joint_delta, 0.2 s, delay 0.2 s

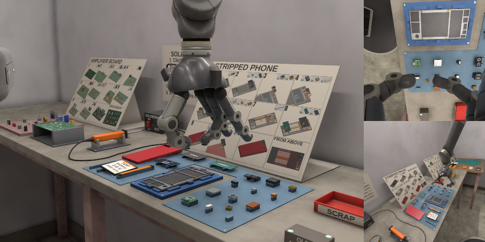R joints -8 30 -6 124 -2 31 -27, 495 23 115, 0 -1 -100, 95 30 -1, 29, tips 0 -28 158, 30 119 162, 0 25 160, -30 119 162. Torso joints 830. Base. Camera 204 -671 308, 35 92 -19, 94 -35 0

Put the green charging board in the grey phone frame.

R504505505502512487506499t500500500i500506494m500500500r500506494 B500500500
